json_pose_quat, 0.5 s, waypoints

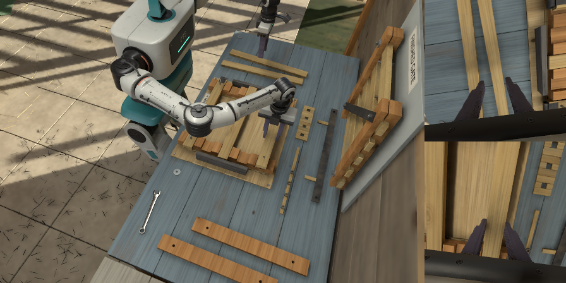R 557 -104 80, 0 2 -100, 100 1 0, 39. L 391 329 128, 0 -1 -100, 0 -100 1, 48. Base. Camera 594 -849 1023, -21 55 -81, 93 36 0
{"right": {"position": [0.557, -0.104, 0.080], "rotation": [0.006, -0.705, -0.709, -0.006], "gripper": 0.039}, "left": {"position": [0.391, 0.329, 0.128], "rotation": [0.005, 1.000, 0.000, 0.002], "gripper": 0.048}, "base": [0.000, 0.000, 0.000]}

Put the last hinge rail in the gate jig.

{"right": {"position": [0.557, -0.106, 0.078], "rotation": [0.000, -0.708, -0.706, -0.004], "gripper": 0.028}, "left": {"position": [0.391, 0.329, 0.127]}}
